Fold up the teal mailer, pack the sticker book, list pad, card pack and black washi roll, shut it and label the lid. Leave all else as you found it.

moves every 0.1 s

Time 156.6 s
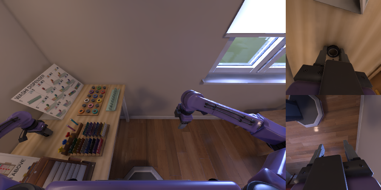C548 R557638317500600500497500600065e626585269 L328678314500600500600500504041e370583254 E500548

L500493500
L500486500
L500475500
L500466500
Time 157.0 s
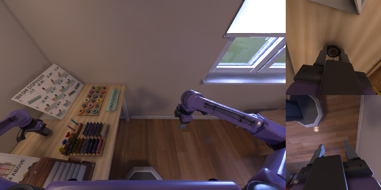C548 R557638317500600500497500600065e626585269 L328674314500600500600500504041e370581253 E500548

L500462499
L500463499
L500467500
L501472500
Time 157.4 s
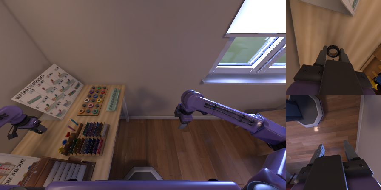C548 R557638317500600500497500600065e626585269 L327663314500600500600500504041e368579247 E500548

L508475501
L516476501
L528472501
L539467501
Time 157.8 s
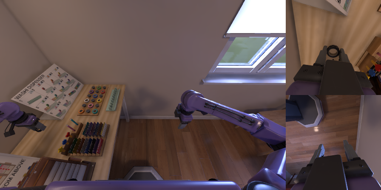C548 R557638317500600500497500600065e626585269 L333655314500600500600500504041e368577242 E500548

L551459502
L561453502
L569450502
L574450502
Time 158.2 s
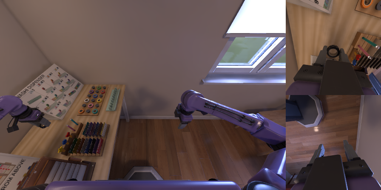C548 R557638317500600500497500600065e626585269 L350641315500600501600500504041e367577234 E500548

L577453502
L578454502
L579456502
L579456502
